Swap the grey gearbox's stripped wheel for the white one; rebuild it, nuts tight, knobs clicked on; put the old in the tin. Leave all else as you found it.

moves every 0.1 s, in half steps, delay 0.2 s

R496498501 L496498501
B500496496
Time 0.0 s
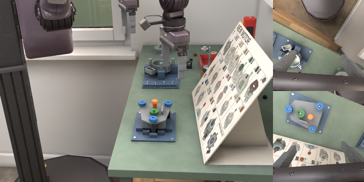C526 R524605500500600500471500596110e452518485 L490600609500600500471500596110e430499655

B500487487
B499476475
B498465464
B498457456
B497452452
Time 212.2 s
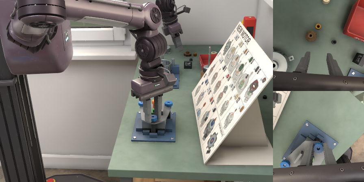C526 R506629471500600500411500454023e449535430 L546632632529596506522499403040e463549664

R497500499500616500500
R497500499500616500500
R497500499500616500500e506498504
R497500499500616500500
R497500499500616500500
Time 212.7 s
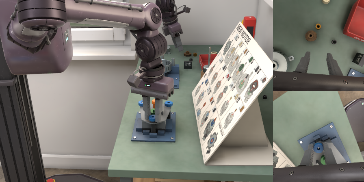C526 R506629471500600500420500559023e449536429 L546632632529596506522499403040e463549664

R497500499500616500500
R497500499500608500510
R497500499500566500506
R497500499500522500500
hold
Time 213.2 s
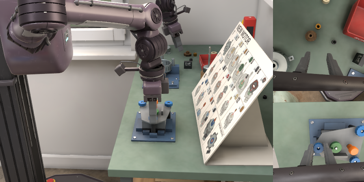C526 R506629471500600500510500599023e450537428 L546632632529596506522499403040e463549664

hold
R498498501
hold
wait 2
R498498501500450500500
R498498501500400500500
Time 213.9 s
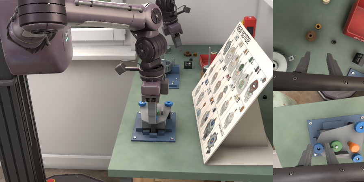C526 R506629470500600500514500599029e450538428 L546632632529596506522499403040e463549664

R498498501500386500500
R498500501500386500500
R498500501500384500500
R497498499499384498500e502490506
R497498499499384498500
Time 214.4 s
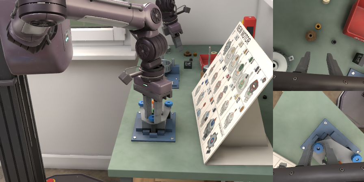C526 R506630471499600500429500571029e450534430 L546632632529596506522499403040e463549664

R497498499500384500500
R498498501500384500500
R498500501500384500500
R498498501500384500500
R497498499500386500500
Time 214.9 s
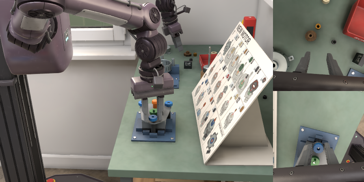C526 R506630471500600500406500467029e449530432 L546632632529596506522500403040e463549664

R497498499500386500500e505486513
R498498501500384500500
R498500501500384500500
R498500501500384500500
R497498499500384500500
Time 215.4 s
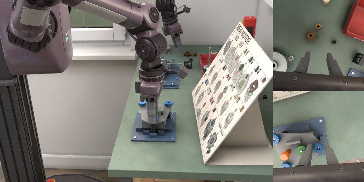C526 R506629471500600500488500401029e449525436 L546632632529596506522500403040e463549664

R497498499500384500500e503496503
R497498499502386499500
R497500499500386500500e504502500
R498498501500384500500e506504500
R498498501500384500500e504504499
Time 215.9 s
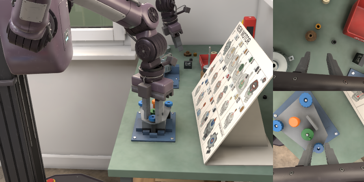C526 R506629470500600500584500446029e449521439 L546632632529596506522499403040e463549664

R499498498500384500500e505502502
R497500499500392500471
R498498501500434500500
R498498501500478500500
hold
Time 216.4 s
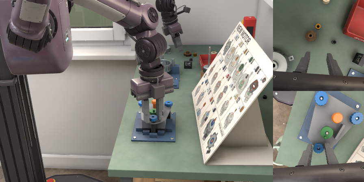C526 R506630470500600500589500545029e449521439 L546632632529596506522500403040e463549664

hold
hold
R497500499500508500500
R497500499500550500500
R497500499500594500500
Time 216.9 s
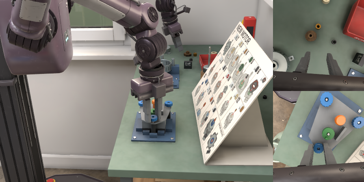C526 R506629471500600500588500548024e449520439 L546632632529596506522499403040e463549664

R497500499500612500500
R497500499500616500500
R497500499500616500500e506526483
R497500499500616500500
R497500499500616500500
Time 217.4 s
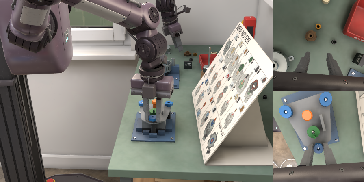C526 R506629471500600500591500458024e449524436 L546632632529596506522499403040e463549664

R497500499500616500500
R497500499500616500500
R497500499500614500500
R497500499500614500500e505520492
R496500500500616500500
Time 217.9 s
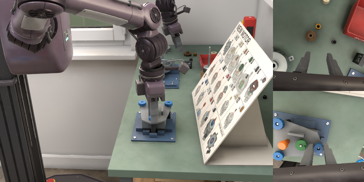C526 R507629471500600500503500400023e449530432 L546632632529596506522499403040e463549664

R496500501500616500500
R498500501500616500500
R498500501500616500500
R498500501500616500500e507516495
R498500501500616500500e506504500
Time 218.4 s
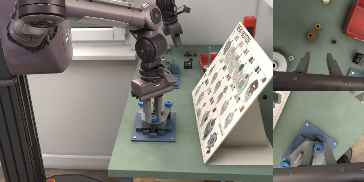C526 R506630470500600500411500454023e449534430 L546632632529595506522499403040e463549664

R498500501500616500500
R498500501500616500500
R498500501500616500500e505500502
R498500501500616500500e505488507
R498500501500616500500
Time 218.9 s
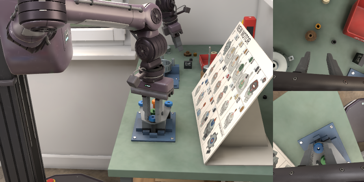C526 R506630470500600500420500560023e450536429 L546632632529596506522499403040e463549664

R498500501500616500500
R498500501500606500510
R498500501500566500506
L498498501
hold
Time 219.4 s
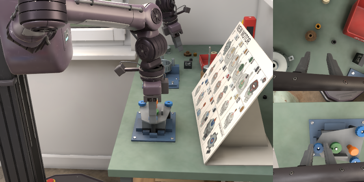C526 R506630471500600500510500600023e450537429 L546632632529596506522500403040e463549664

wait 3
R497498499
hold
hold
R498498501500452500500
R498498501500402500500
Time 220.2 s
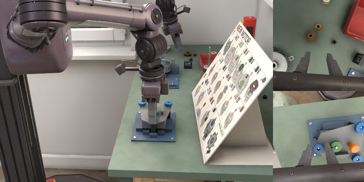C526 R506630471500600500514500599029e450537429 L546632632529596506522499403040e463549664

R498498501500386500500
R498498501500384500500e503490508
R497500499500384500500
R497500499500384500500
R497498499500384500500
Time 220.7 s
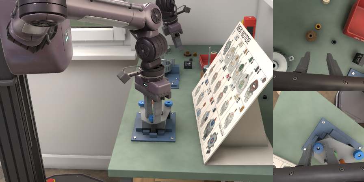C526 R506630471500600500437500578029e450534430 L546632632529596506522499403040e463549664

R498498501500384500500
R498498501500384500500
R497498499500386500500
R497498499502386499500e503488508
R498500501500384500500
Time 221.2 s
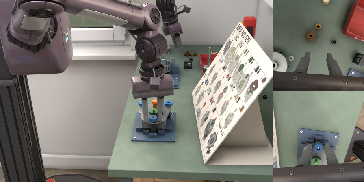C526 R506630471499600500403499477029e450529433 L546632632529595506522499403040e463549664

R498500501499384498500
R498498501500384500500
R497498499500384500500
R497498499500384500500
R498498501500384500500e503492509
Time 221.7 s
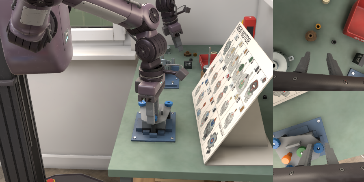C526 R506630471500600500477499403029e450524436 L546632632529596506522500403040e463549664

R498498501500386500500e504504500
R497500499500386500500
R499500498500384500500e504502500
R497498499500384500500
R497498499501384502500e504504499
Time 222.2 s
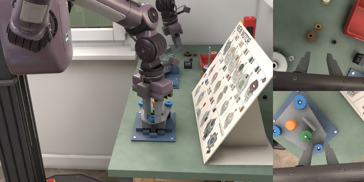C526 R506630471500600499577500437029e449521439 L546632632529596506522500403040e463549664

R498498501500384500500
R498500501500392500470e506490511
R497498499500434500500
R497498499500478500500
hold
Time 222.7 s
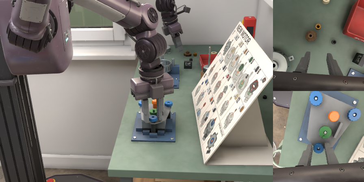C526 R506630471500600500592500540029e449520439 L546632632529595506522499403040e463549664

hold
hold
R497498499500508500500
R497498499500550500500
R498500501500594500500
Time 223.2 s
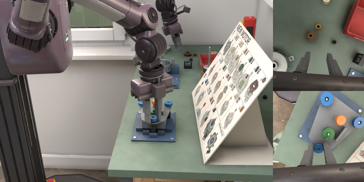C526 R506630471500600500588500548024e449520439 L546632632529596506522499403040e463549664

R498498501500612500500
R497498499500616500500
R497500499500616500500
R497500499500616500500
R497498499500616500500e505524485
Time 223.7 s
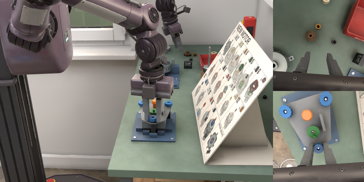C526 R506630471500600500591500458024e449524436 L546632632529596506522499403040e463549664

R497500499500616500500
R497500499500616500500
R498500501500616500500
R498500501500616500500
R497498499500614500500
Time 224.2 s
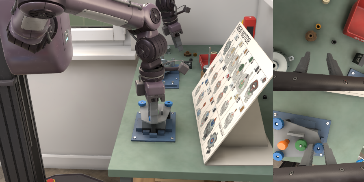C526 R506630471500600500502500400024e450530432 L546632632529596506522499403040e463549664

R497498499500614500500
R498498501499616498500e505520492
R498500501499616498500
R497500499500616500500
R498500501500616500500
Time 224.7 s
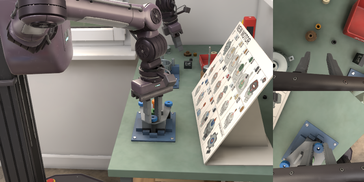C526 R506630471500600499411500454024e450535430 L546632632529596506522499403040e463549664

R498498501500616500500e503496503
R498498501502616499500
R498498501500616500500
R498500501500616500500e506494504
R498500501499616498500
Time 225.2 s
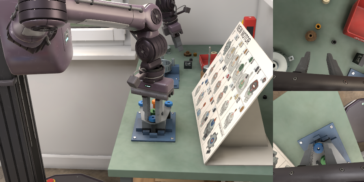C526 R506630471500600500420500559024e450536429 L546632632529596506522500403040e463549664

R498500501499616498500
R497500499500608500510
R497500499500566500506
hold
hold
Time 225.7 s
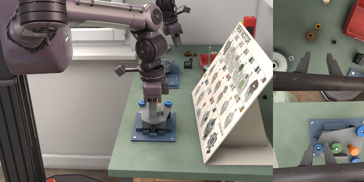C526 R506630471499600500511500599024e450537429 L546632632529596506522499403040e463549664

hold
R498498501
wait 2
R498498501500452500500
R498498501500402500500
R498498501500386500500
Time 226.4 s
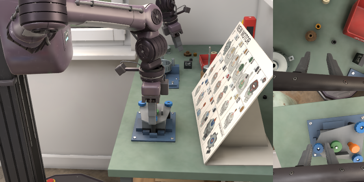C526 R506630471500600500514500599030e450537429 L546632632529596506522499403040e463549664

R497498499500384500500
R497500499500384500500
R497500499500384500500
R498498501500384500500e503488508
R498498501500384500500
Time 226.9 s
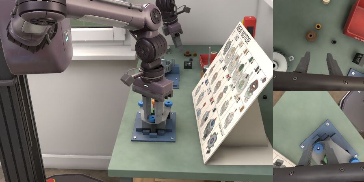C526 R506630471500600500422500562030e450533431 L546632632529596506522499403040e463549664

R498498501500384500500
R497498499500384500500
R497498499500384500500
R498500501500384500500
R498500501500386500500
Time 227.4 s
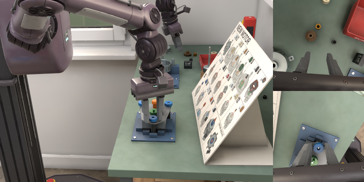C526 R506630471500600500410499457030e450528433 L546632632529596506522499403040e463549664

R497498499500386500500
R497498499502384499500
R498498501502384499500e503484514
R498498501500384500500e506498504
R497498499500384500500e505500502
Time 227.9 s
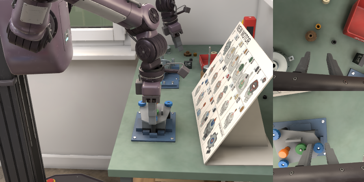C526 R506630471500600500499500400030e449522438 L546632632529596506522499403040e463549664

R497500499500386500500e505500502
R498498501500384500500e505502502
R498498501500384500500
R499498498500386500500e504502500
R497498499500384500500
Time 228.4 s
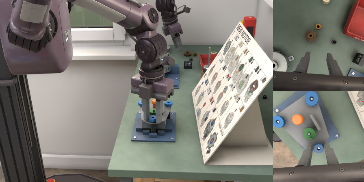C526 R506630471500600500590500456030e450522438 L546632632529596506522500403040e463549664

R497500499500392500470
R498500501500434500500
R498498501500478500500
hold
R497498499500510500500
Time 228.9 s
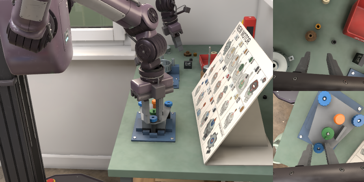C526 R506630471500600500588500547025e450519440 L546632632529595506522499403040e463549664

R497498499500550500500
R497498499500594500500e506524481
R497498499500612500500
R497498499500616500500
R497498499500616500500
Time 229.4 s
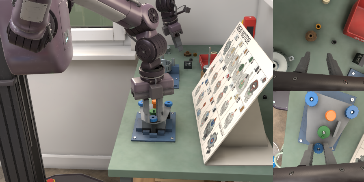C526 R506630471500600500599500513024e450522438 L546632632529596506522499403040e463549664

R497498499500616500500
R497498499500616500500
R497498499500616500500
R497498499500616500500
R496498500500616500500e505522490
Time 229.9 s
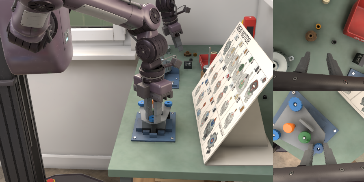C526 R507630471500600500555500417024e450527434 L546632632529596506522499403040e463549664

R496498501500616500500
R496500501500614500500
R496500501500614500500
R496498501500616500500
R496498501500616500500e506516493
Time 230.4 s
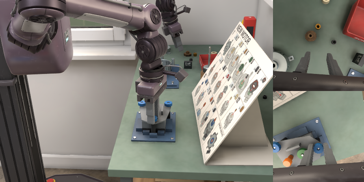C526 R507630470500600500449500414024e449532431 L546632632529596506522500403040e463549664

R498500501500616500500
R498500501500616500500
R498498501500616500500e506498504
R498498501500616500500
R498498501500616500500
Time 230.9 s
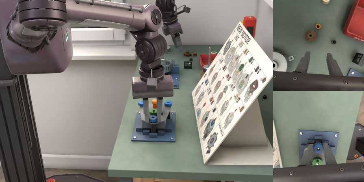C526 R506630470500600500400500508024e450536429 L546632632529595506522499403040e463549664

R498498501500616500500
R498500501500616500500e505490507
R498500501500614500500
R497498499500606500510
R497498499500566500506
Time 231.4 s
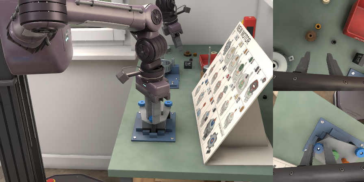C526 R506630471500600500464500593024e450536429 L546632632529595506522500403040e463549664

R498498501500524500500
R498498501
hold
hold
hold
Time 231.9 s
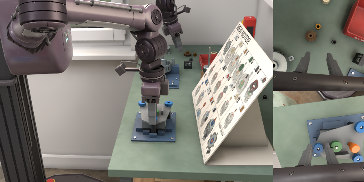C526 R506630471500600500515500599031e450537429 L546632632529596506522500403040e463549664

hold
R497500499500450500500
R497500499500402500500
R498498501500388500500
R498498501500386500500
R498498501500386500500
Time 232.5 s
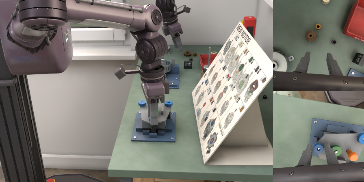C526 R506630470500600500478500597030e450535429 L546632632529596506522500403040e463549664

R498498501500386500500e504490505
R497498499500386500500
R497500499500386500500
R498498501499386498500
R498498501500386500500
